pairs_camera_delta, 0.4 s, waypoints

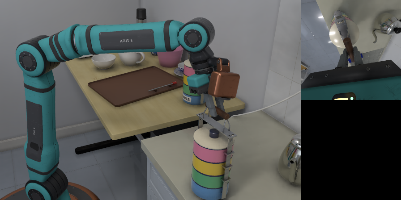R 191 30 953, 30 92 27, 86 -38 35, 17. Base. Camera 753, -1 -89 -45

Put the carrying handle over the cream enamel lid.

position x=+0 y=+18 z=+9 grip=-17
